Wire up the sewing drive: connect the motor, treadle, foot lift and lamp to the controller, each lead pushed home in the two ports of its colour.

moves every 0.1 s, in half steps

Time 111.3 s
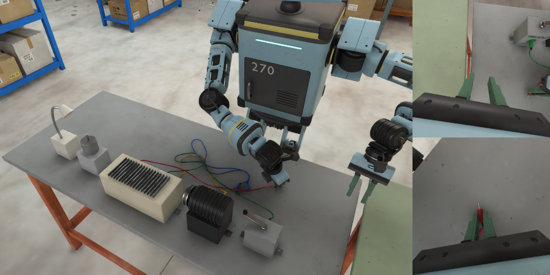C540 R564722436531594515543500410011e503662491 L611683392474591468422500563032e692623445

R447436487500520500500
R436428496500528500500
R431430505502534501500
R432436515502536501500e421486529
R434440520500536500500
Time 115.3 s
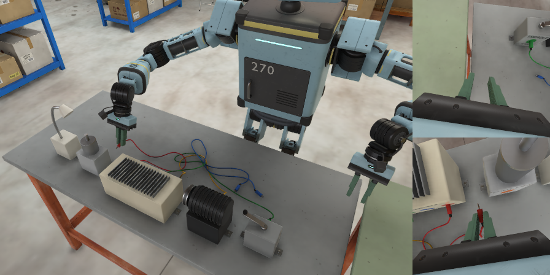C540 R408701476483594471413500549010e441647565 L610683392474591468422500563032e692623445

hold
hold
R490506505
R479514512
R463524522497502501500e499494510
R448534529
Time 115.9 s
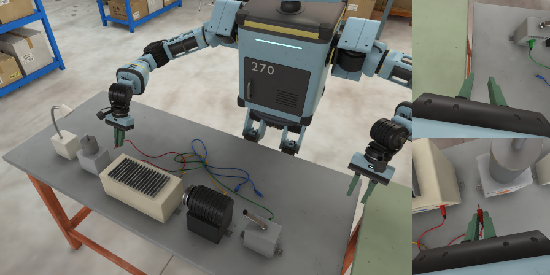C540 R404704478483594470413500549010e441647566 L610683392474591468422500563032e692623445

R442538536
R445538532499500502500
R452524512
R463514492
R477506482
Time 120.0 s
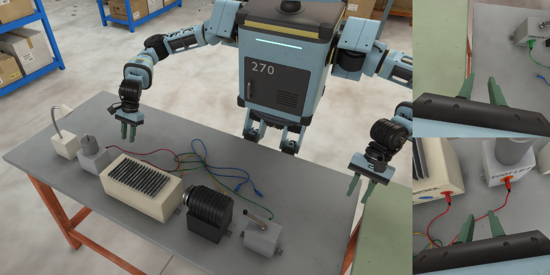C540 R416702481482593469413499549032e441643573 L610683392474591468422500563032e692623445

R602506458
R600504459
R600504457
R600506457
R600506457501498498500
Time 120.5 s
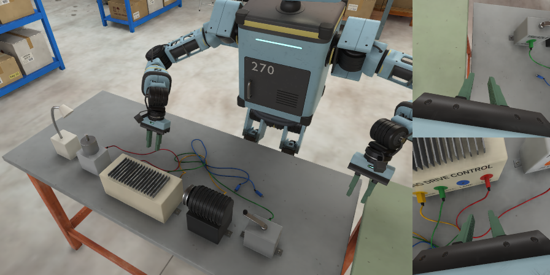C540 R444703470482593469413499548032e443653563 L610683392474591468422500563032e692623445

R600506459
R600504459e521536437
R602504460e525534432
R602506460e533536431
R598504459e540534429
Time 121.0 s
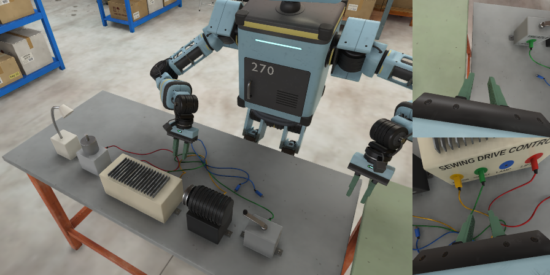C540 R471704458483594469412500548032e450663545 L610683392474591468422500563032e692623445

R600506459e545532428
R602506460500498500500
R600504459500498500500
R602506460
R602506458
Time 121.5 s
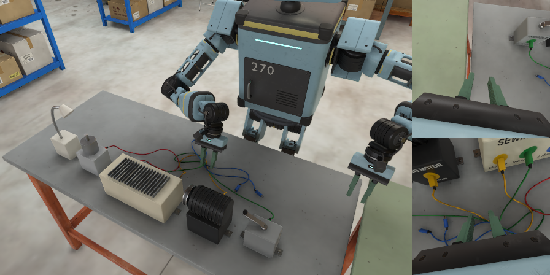C540 R499706447483594469412500547032e465671526 L610683392474591468422500563032e692623445

R600504457
R593504461500498500500e562504438
R587504466501498498500e558500445
R566502473
R544502483
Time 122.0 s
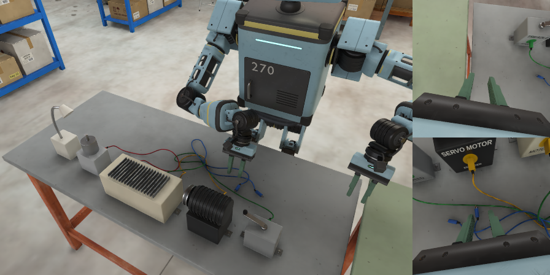C540 R522707437484594470412500547032e481673510 L610683392474591468422500563032e692623445

R521500492
hold
hold
hold
hold
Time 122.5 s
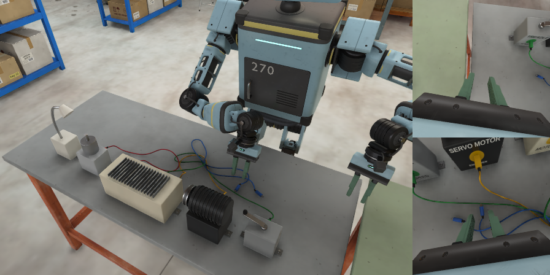C540 R525707436484594470411500547032e484673509 L610683392474591468422500563032e692623445

R501510503500502500500
R504524506500504500500
R509544511500508500500
R511558512500510500500
R502560501500508500500
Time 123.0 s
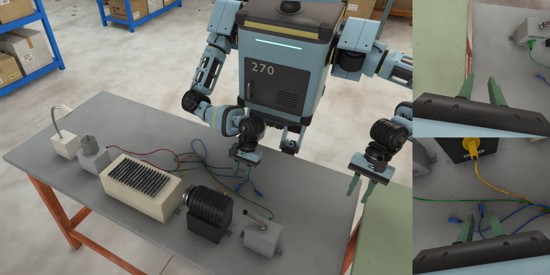C540 R527716438483594471414500551032e486677511 L610683392474591468422500563032e692623445

R492550487
R490534484
R493520489
R497508495
hold
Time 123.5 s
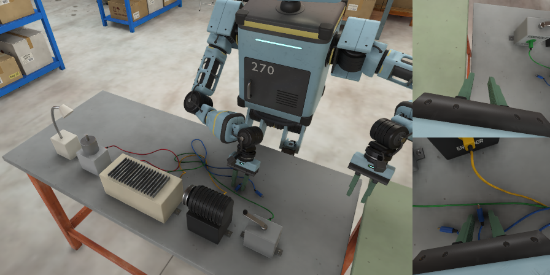C540 R525724436482594471415500552032e488678512 L611683392474591468422500563032e692623445

hold
hold
hold
R499506497500500500468
hold
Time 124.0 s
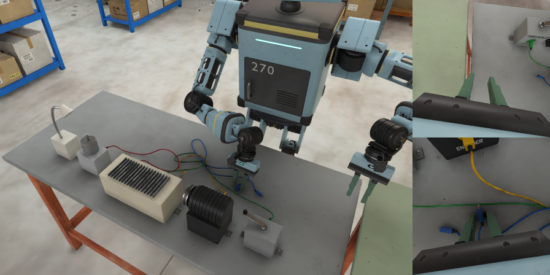C540 R525724436482594471415500553017e488678512 L610683392474591468422500563032e692623445

hold
hold
hold
hold
R505500510
R512490521e494502506
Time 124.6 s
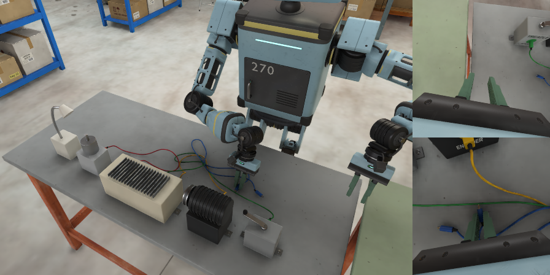C540 R526724437482594471415500553011e488678512 L610683392474591468422500563032e692623445

R519468532e492498504
R520444536e491494501
R499428527
R471424511
R438440503500498500500
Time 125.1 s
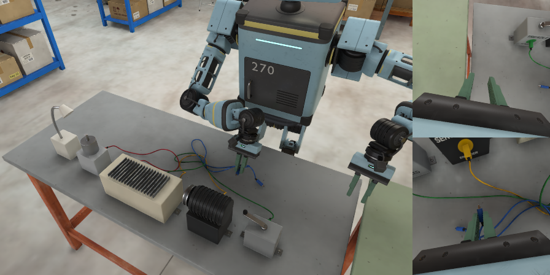C540 R525707443482594470415500552011e484676513 L611683392474591468422500563032e693623445

R413464503
R402482503502498501500
R400488503e437476536
R402492503500498500500e439476539
R400494503e444478543
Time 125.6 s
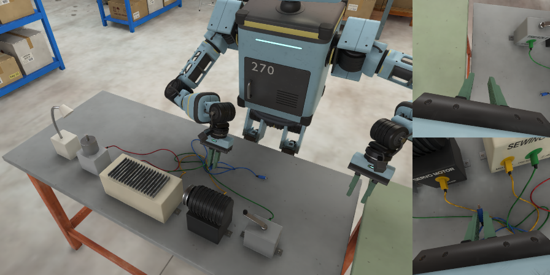C540 R498703444483594471414500551011e467670521 L610683392474591468422500563032e692623445

R400494503
R400492503
R402496503500498500500
R402496503
R406496505499498502500
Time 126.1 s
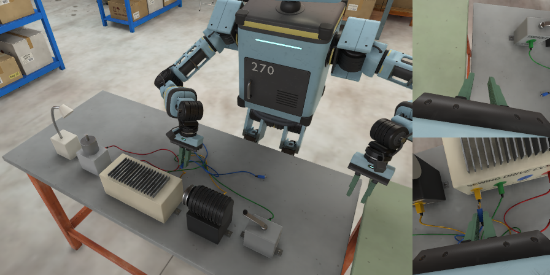C540 R471701445483594471413500550011e456664532 L610683392474591468422500563032e692623445

R417498504
R438500503
R461500502
R483502501
R494502500500500500500
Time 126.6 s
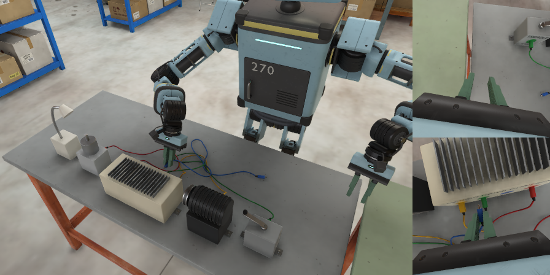C540 R459701446483594470413500549011e452661536 L610683392474591468422500563032e692623445

hold
hold
hold
R492506506
R480514515
R463526523e486494531
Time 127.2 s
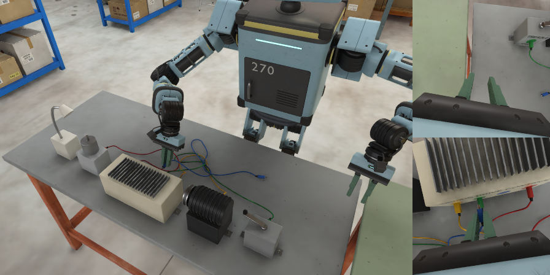C540 R456703448483594470413500549011e451661538 L610683392474591468422500563032e692623445

R451534528
R445538532
R446538530
R454526512
R465516492
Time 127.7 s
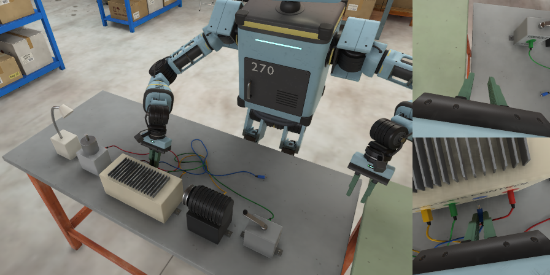C540 R442712454483594470413500549011e448661547 L610683392474591468422500563032e692623445

R477506482
R485502480
R491498482
R490498484
R492498485498500499500
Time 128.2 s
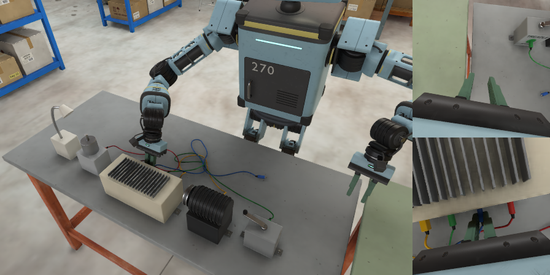C540 R439712450484594471413500549011e449660543 L611683392474591468422500563032e692623445

hold
hold
hold
R493498489497500503500
R492500485
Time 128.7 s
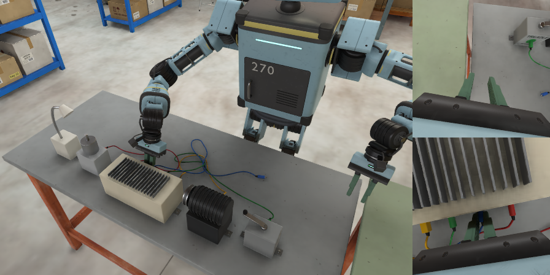C540 R439712450484594471413500549011e449660542 L611683392474591468422500563032e692623445

R490500484495500503500
hold
R494500487497500501500
R495500490
R496500492
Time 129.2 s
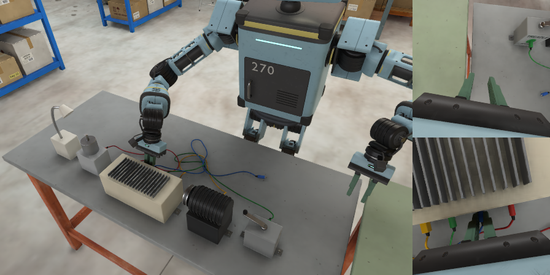C540 R439712450483594471413500549011e449661542 L611683392474591468422500563032e692623445

R497500495
hold
hold
R498500493498500499521
hold
hold
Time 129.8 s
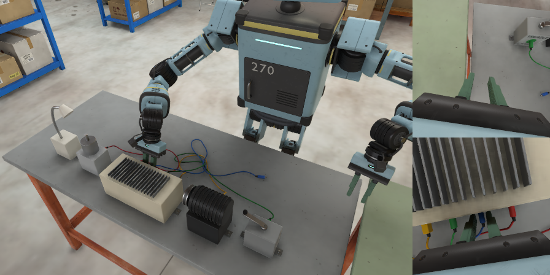C540 R438712449484594470413500549029e449661542 L610683392474591468422500563032e693623445

hold
hold
R499500502
hold
hold
hold
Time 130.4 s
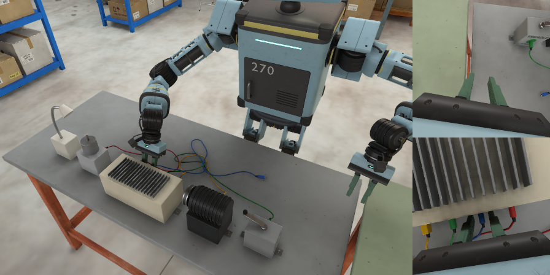C540 R438713449484594470413500549032e449661542 L610683392474591468422500563032e692623445

R503484505
R508468513
R517450531500496500500
R531446546500490500500
R559458545500478500500
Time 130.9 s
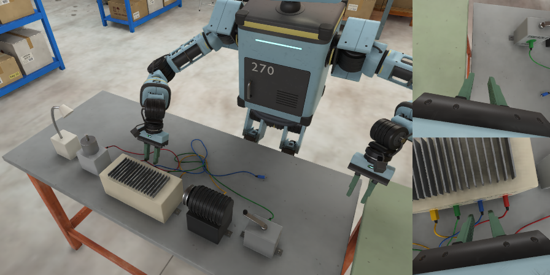C540 R442703455484594469411500546032e446657549 L610683392474591468422500563032e692623445

R587482531500468500500
R603496507500462500500e502504501
R605500488502462501500e508510475
R608500479501462498500e515516461
R608504479501462498500e520520458
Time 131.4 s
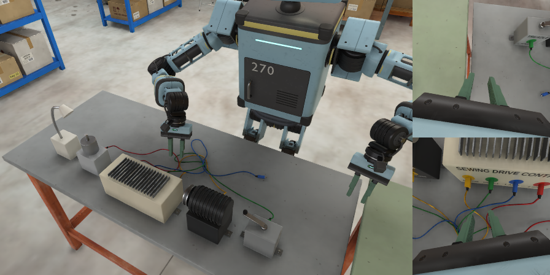C540 R469701457495594466401500515032e447659548 L610683392474591468422500563032e692623445

R608502479500462500500e524520453
R609502477500462500500e526518447
R608502479501462498500
R608502479501462498500
R606502478500462500500
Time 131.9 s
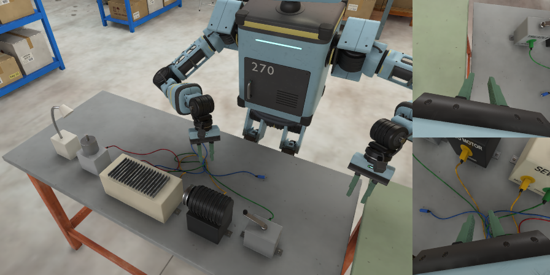C540 R498702451507594467402500479032e455664533 L610683392474591468422500563032e692623445

R610504479500460500500
R608502479498462499500
R608502479498462499500
R608502479500462500500
R606502478501462498500
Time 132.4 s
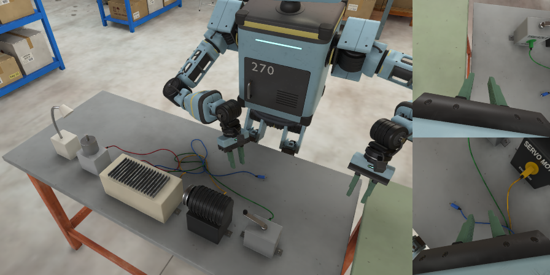C540 R528703445518594472416500445032e468667516 L610683392474591468422500563032e692623445

R608502479501462498500
R607502481500462500500
R607502481498462499500
R606502478498462499500
R602502479500464500500
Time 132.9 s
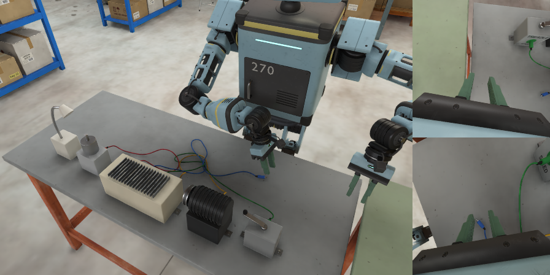C540 R557704439528594480442500419032e486666501 L610683392474591468422500563032e692623445

R592500482500468500500
R570500487500476500500
R545500492498484499500
R522500497499492497500
hold
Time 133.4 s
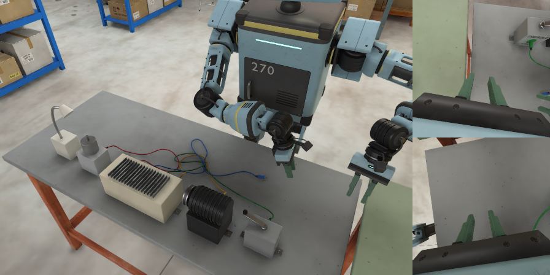C540 R574704436531594486459500409032e499663493 L610683392474591468422500563032e692623445

R498500499500500500500
hold
hold
R500500500
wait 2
B500498500
B500493500
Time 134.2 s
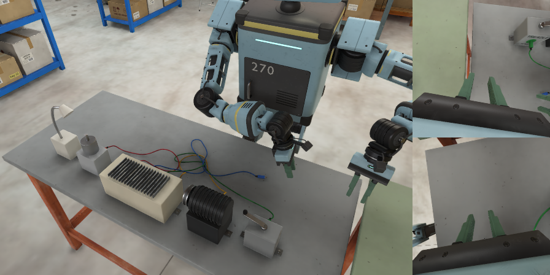C540 R574704436531594486459500409032e499663493 L610683392474591468422500563032e692623445

B500486500
B500479500
B500472500
B499469500
B499467500
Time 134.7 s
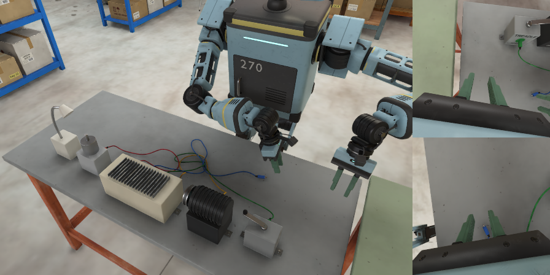C540 R562704443531594486459500409032e489663499 L598683399474591468422500563032e682623451

B500468500
B500471500
B500476500
B500481500
B500489500
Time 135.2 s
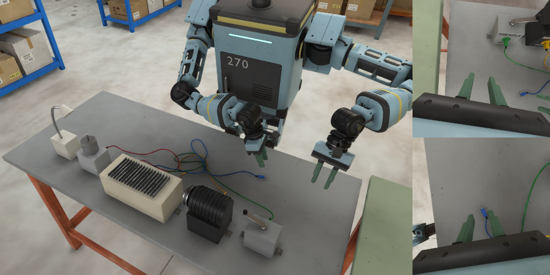C540 R550704449531594486459500409032e476663506 L586683406474591468422500563032e669623458

hold
hold
hold
hold
hold
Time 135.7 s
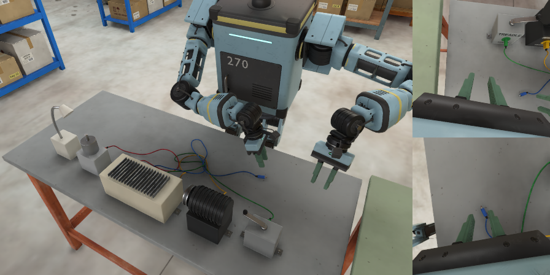C540 R550704449531594486459500409032e475663507 L586683405474591468422500563032e668623459

hold
hold
hold
R500506500500496500500
R498516499500492500500
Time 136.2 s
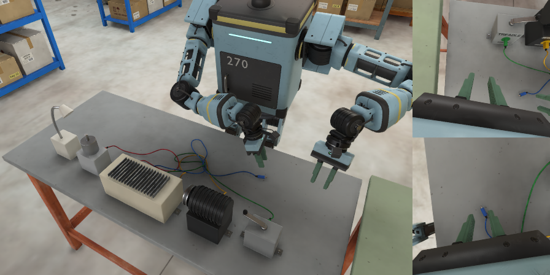C540 R550705449531594487461500408032e475663507 L586683406474591468422500563032e668623459

R498530499500486500500
R498540499500480500500
R496552499500476500500
R496560499500474500500
R498558499500480500500
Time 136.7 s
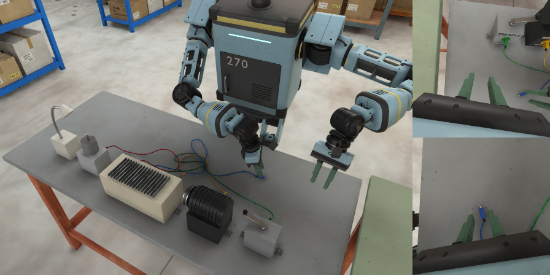C540 R549718449533594494480500402032e477666508 L586683406474591468422500563032e668623459

R498546499498490499500
R500534500
R500522500
R500510500500500500500
R500504500
hold
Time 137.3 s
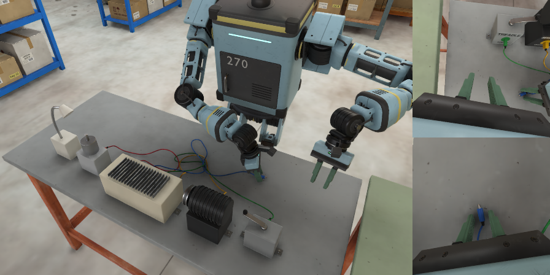C540 R549724449534594494483500401032e479668509 L586683406474591468422500563032e668623459

hold
hold
R500504500500500500469
hold
hold
hold
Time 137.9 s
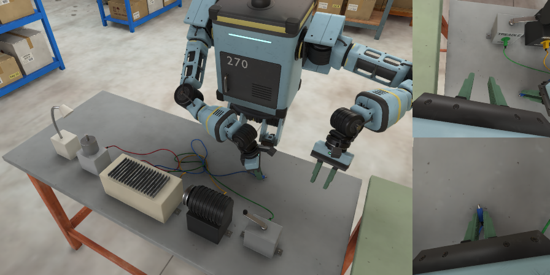C540 R549724449534594494483500401010e479668509 L586683406474591468422500563032e668623459

hold
hold
R500490500502504501500
R500470500502508501500
R496440499500512500500
R489422503500518500500
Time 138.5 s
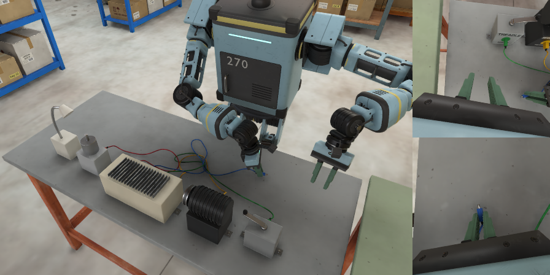C540 R548717449533594493478500402010e477667509 L586683405474591468422500563032e668623459

R470416507500526500500
R449424513500532500500
R425448517502534501500
R410472523502534501500e425500536
R401490524500534500500e421504548
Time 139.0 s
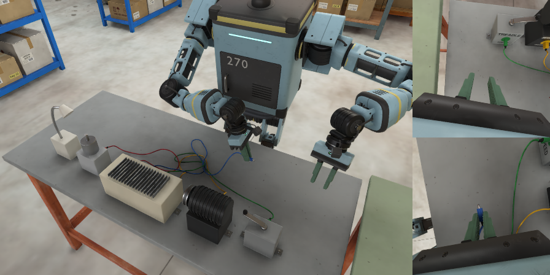C540 R533701453530594483451500413010e461664513 L586683406474591468422500563032e668623459

R399498524500534500500
R399502526502532501500
R399502526502532501500
R399502526500532500500
R399502526500532500500
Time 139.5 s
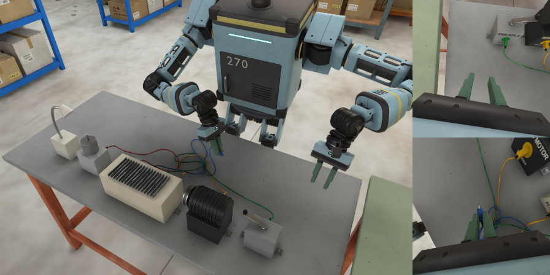C540 R505700460523594475426500433010e442666530 L586683405474591468422500563032e668623459

R399502524500532500500
R398502523502534501500
R397500525502534501500
R399500526500532500500
R397502525499532502500
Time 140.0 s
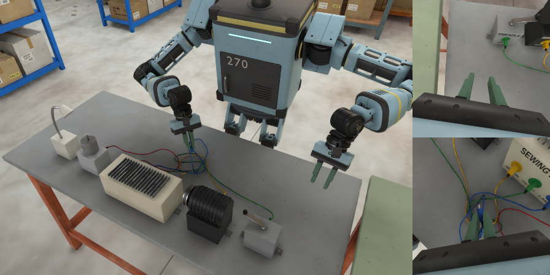C540 R477700467514594469409500459010e430664548 L586683406474591468422500563032e668623459

R395502524499534502500
R397502525500534500500
R399502526500532500500
R399500526502532501500e474470553
R399500526502532501500
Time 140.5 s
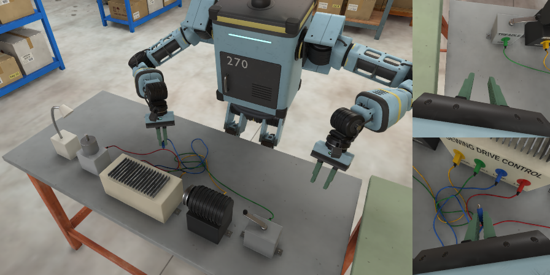C540 R449700474504594466401500489010e422658565 L586683406474591468422500563032e668623459

R395500524500534500500
R396502527500534500500
R396502527499534502500
R396502527499534502500
R397500525500532500500
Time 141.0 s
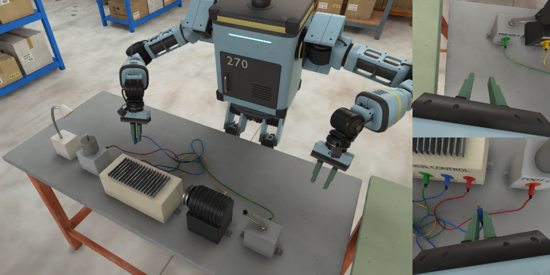C540 R420701481493594466402500521010e418651576 L586683406474591468422500563032e668623459

R399500526500532500500
R403502525502532501500
R410500523501530503500
R434500516499522502500
R456500511500514500500
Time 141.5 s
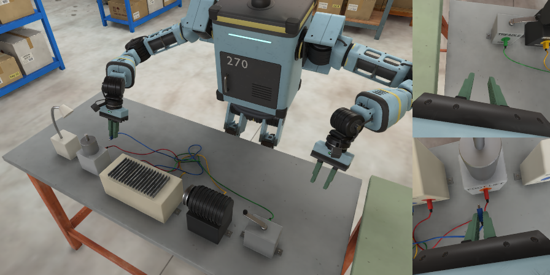C540 R396701487484594470411500546010e417648580 L586683406474591468422500563032e668623459

R479500506
hold
hold
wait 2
B500498500
B500492500
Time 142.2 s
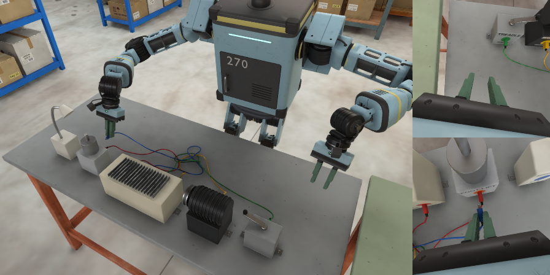C540 R393700488483594470413500548010e417648580 L586683406474591468422500563032e668623459

B500484499
B500476499
B500471499
B500470499
B500473498
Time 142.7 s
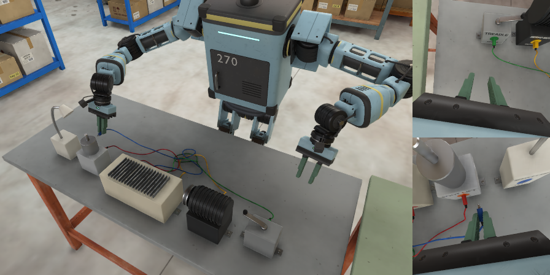C540 R382701495483594470413500549010e406648587 L574683412474591468423500563032e657623465

B500479499
B500487499
hold
hold
hold
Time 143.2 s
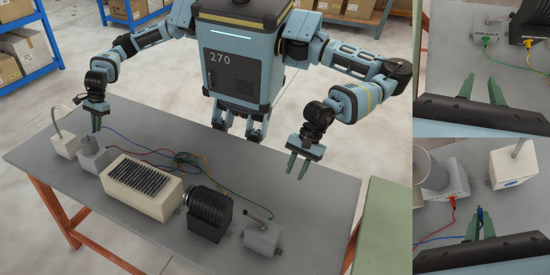C540 R376701499483594470413500549010e400648590 L568683415474591468423500564032e651623467

hold
hold
hold
hold
hold
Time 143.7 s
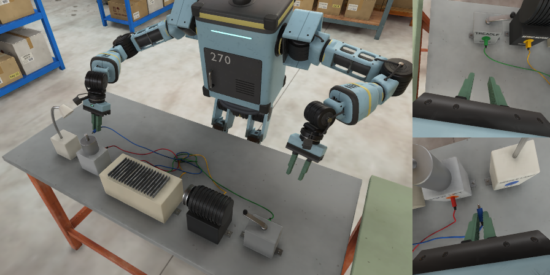C540 R377701498483594471413500549010e401648590 L569683415474591468423500564032e651623467

R491504503
R477512507
R460520514
R448526518
R442530521
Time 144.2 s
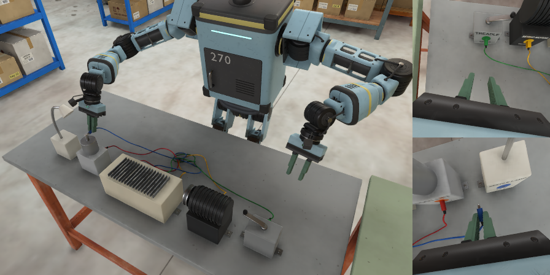C540 R369704501483594471413500549010e401648591 L569683415473591468423500564032e651623467

R439532520497500501500
R439532518
R441528514
R454518498
R468506483
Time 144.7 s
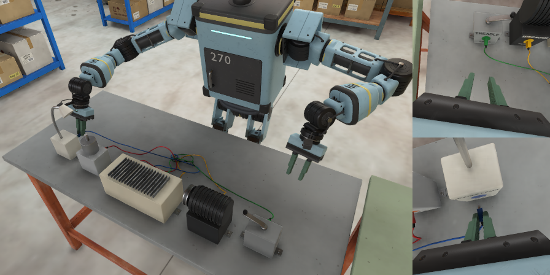C540 R353712505483594469413500549010e401651587 L569683415474591468423500564032e651623467

R482502479
R487498481
R490498484
R487498481
R488498485
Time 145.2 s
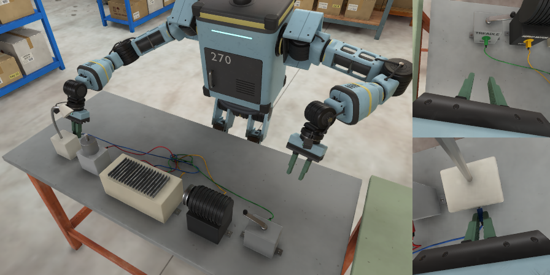C540 R351712501484594471413500549010e402652580 L569683415473591468423500564032e651623467

R491498489497502503500
hold
hold
R490498486
R488500479
